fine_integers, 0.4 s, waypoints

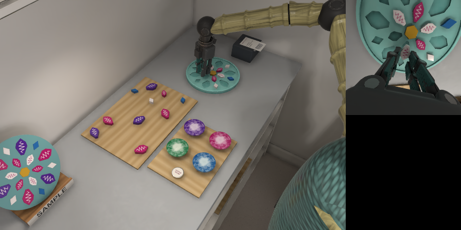R 808 -430 863, -1 0 -100, -97 24 1, 22. Base. Camera 142 542 1823, 45 -51 -74, -75 -66 0
80767,-43047,86274,19352,-24636,-152,2230,0,0,0

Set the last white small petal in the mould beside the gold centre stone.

80617,-43179,85074,19277,-24684,-119,32,-15,2,2
